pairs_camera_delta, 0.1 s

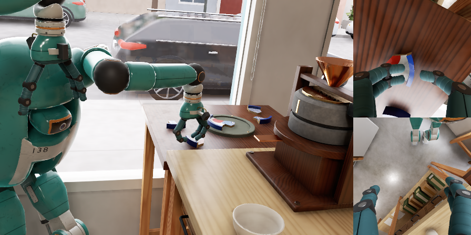R -274 -38 777, -9 93 36, 57 -25 78, 126, tips 0 -75 146, 12 74 147, -12 74 147. L 46 79 1196, -3 92 39, -83 19 -52, 26, tips 0 22 130, 12 -20 131, -12 -20 130. Base. Camera 513, 9 -93 -36

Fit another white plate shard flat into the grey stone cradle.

R: position x=+0 y=+0 z=+0 | L: position x=+0 y=+3 z=+1 rotation rx=+0.0 ry=+0.0 rz=+0.0 grip=-3 thumb thumb_x=+0 thumb_y=-1 thumb_z=-1 index index_x=+0 index_y=+1 index_z=+0 middle middle_x=+0 middle_y=+1 middle_z=+0 | base forward=+0 left=+0 turn_left=+0.0
